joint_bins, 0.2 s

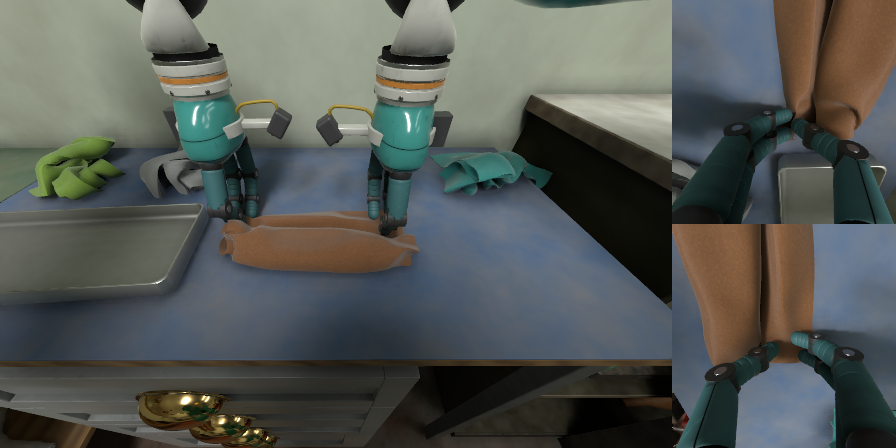R joints 74 37 -73 96 74 -85 73, 430 -64 839, 0 0 -100, 100 0 0, 16, tips 0 -14 145, 12 15 147, -12 23 147. L joints 108 41 -123 97 106 -45 65, 447 130 839, 0 0 -100, -100 0 0, 0, tips 0 17 144, 12 0 146, -12 3 145. Torso joints 487. Base. Head 0 43. Camera 191 0 1049, 73 0 -68, 0 -100 0

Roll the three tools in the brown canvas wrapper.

128 128 128 129 128 128 129 24 128 130 128 128 128 128 128 128 128 128 128 128 128 128 128 128 1 128 128 128 128 128 128 128 128 128 128 128 128 128 128 128
